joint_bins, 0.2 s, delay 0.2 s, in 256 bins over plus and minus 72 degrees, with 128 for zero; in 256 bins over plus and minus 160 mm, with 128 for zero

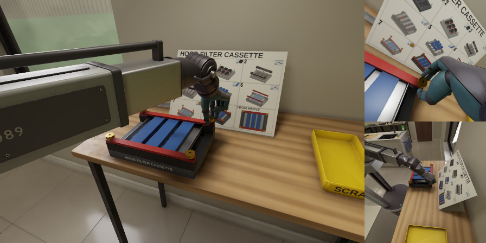R joints 37 86 119 9 -50 -15, 633 -392 87, 0 1 -100, 90 -43 -1, 32, tips 15 24 121, 23 72 123, 6 71 123, -8 30 73, -17 30 64. Torso joints 710. Base. Camera 32 -383 425, 85 13 -50, 12 -99 -6

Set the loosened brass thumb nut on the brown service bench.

121 128 144 102 109 181 89 128 128 128 128 128 128 128 128 128 128 128 129 128 128 129 128 128 128 128
